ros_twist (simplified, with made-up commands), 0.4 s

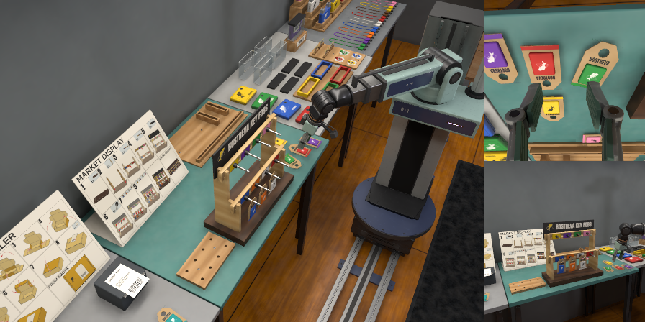R 489 -378 889, -2 -25 -97, 100 -1 -2, 48. Base. Camera 1893 95 2148, -64 -35 -68, -48 88 0

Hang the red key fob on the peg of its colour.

twist: {linear: {x: -0.049, y: -0.020, z: -0.040}, angular: {x: 0.35, y: -0.02, z: 0.00}}
gripper: {position: 0.048}
cmd_vel: {linear: {x: 0.000, y: 0.000}, angular: {z: 0.000}}
